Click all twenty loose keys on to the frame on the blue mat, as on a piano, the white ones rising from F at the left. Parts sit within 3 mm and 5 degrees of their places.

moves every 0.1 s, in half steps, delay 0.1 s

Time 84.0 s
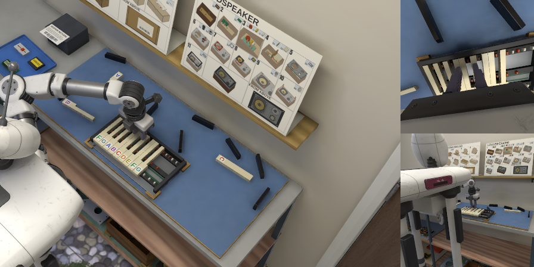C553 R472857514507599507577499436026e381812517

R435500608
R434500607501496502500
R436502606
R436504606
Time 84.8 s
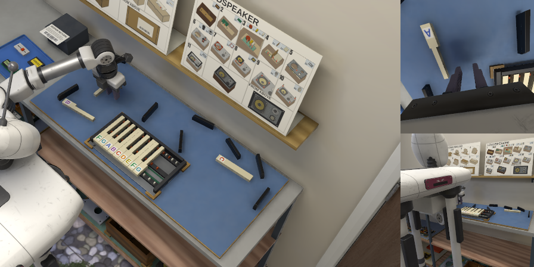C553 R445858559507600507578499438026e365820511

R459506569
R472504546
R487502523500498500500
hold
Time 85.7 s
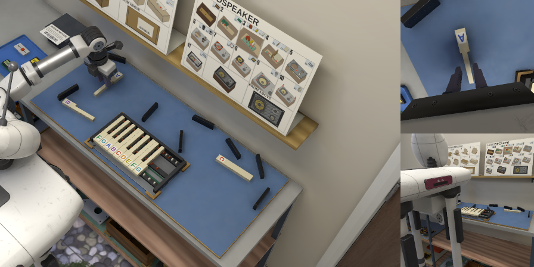C553 R438860570507600507579499439026e365821512

R502520499500502500500
R501524497
R499522498
R500516500500500500474
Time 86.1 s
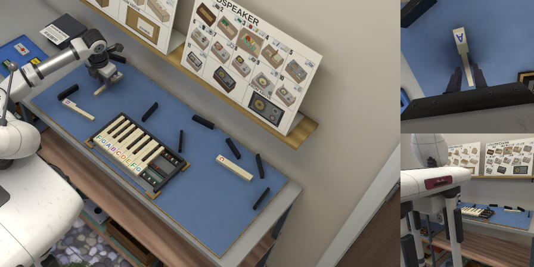C553 R439863569507600507579499438026e364823512

R500510500
R500504500
hold
hold
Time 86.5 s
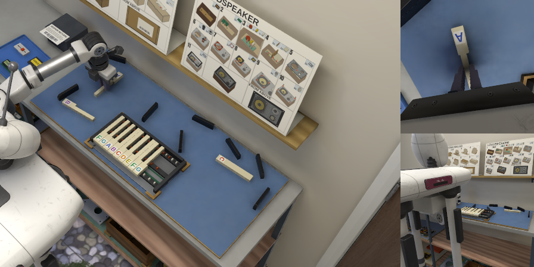C553 R439865569507600507579499438012e364824512

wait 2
R503494496500506500500
R507486487500514500500e500502500
R520476469500534500500e500502500
R533474451500554500500
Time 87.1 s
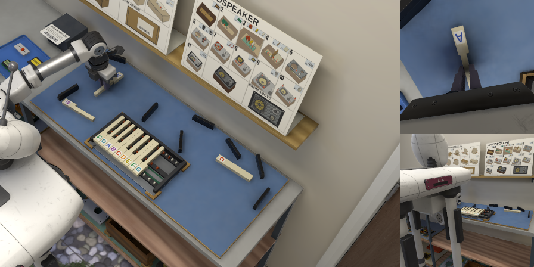C553 R439864568507600507576499435011e364824512

R543472435500574500500
R547476426500584500500
R550478422500588500500e506474499
R551480420500590500500e513474502
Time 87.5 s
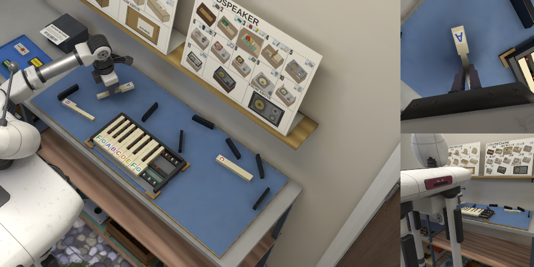C553 R448858555510599503532500405011e366822512

R551482420498590501500e521484509
R553488420497590499500e523482510
R551494421497590499500e529480512
R551498420500590500500
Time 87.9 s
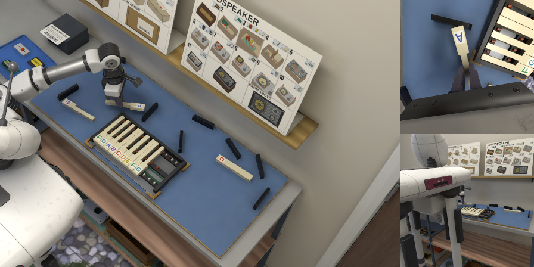C553 R457855541510599497478499402011e369819513

R552500419500592500500e540498520
R552500419500592500500e545482517
R552498419498592501500e550482519
R551500420497590499500e557494522
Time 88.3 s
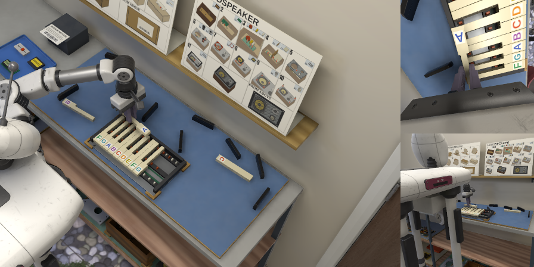C553 R467855524506599492424500435011e376817517

R551500421499590498500e561484518
R551500420499590498500e567484517
R552500419500592500500e578494520
R551502420500590500500e588510522
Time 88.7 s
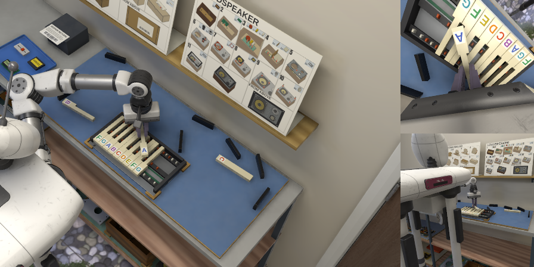C553 R477855508501599489400500492011e388813520

R548504423500588500500e580486510
R544506429499580498500e573476502
R535506446500560500500
R523506466498540501500
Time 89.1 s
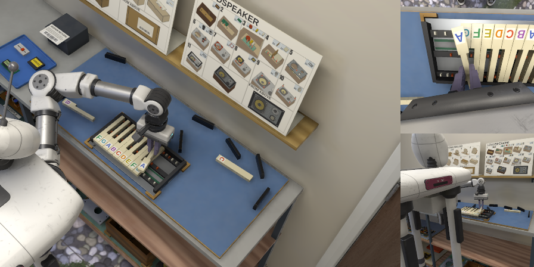C553 R486855493494599491414500550011e404811523

R511504483498520501500
hold
hold
hold
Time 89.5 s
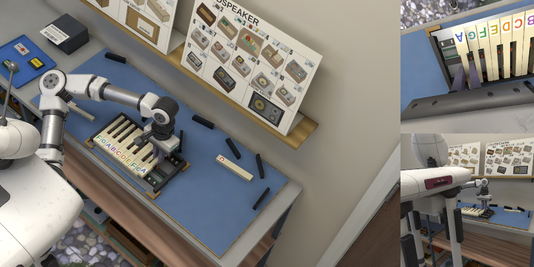C553 R489856488492599491424500566011e410812523

R501504502502500499500
R500508500
R500514500
R500516500
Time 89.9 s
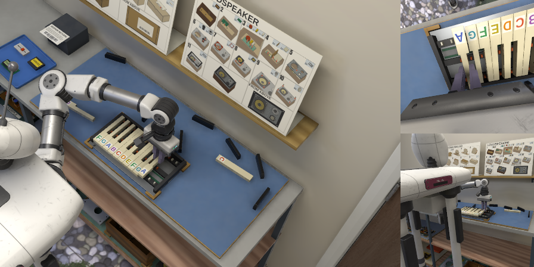C553 R490857488493599492425500566011e410812523

R500518500
R500518500
R500520500
R500520500
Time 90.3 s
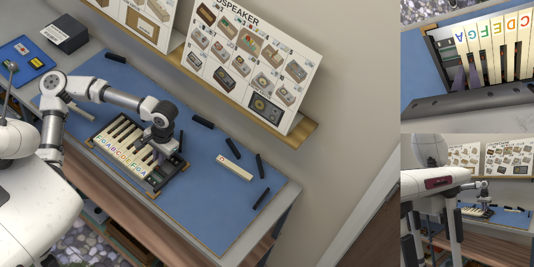C553 R489861488493599492425500566011e410814524

R499516498
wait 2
R500508500500500500510
R500502500500500500504
hold
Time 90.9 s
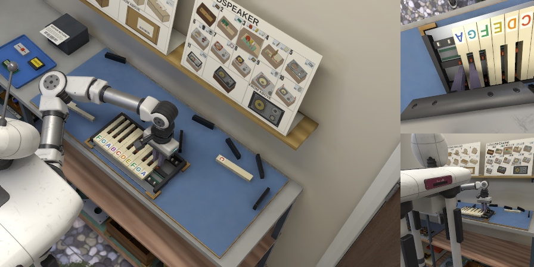C553 R489861488493599492425500566011e410814524

hold
R500500500
R500498500
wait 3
R500488500
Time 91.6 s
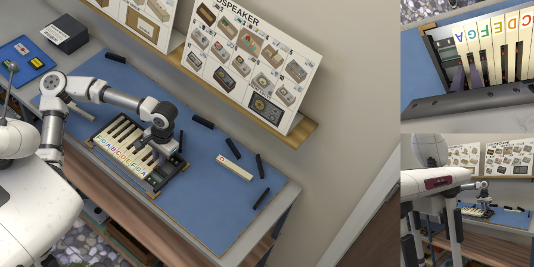C553 R489861488493599492425500566015e410814524

R498476501
R490476507500494500500
R479486516502484499512
R456494532502468499500
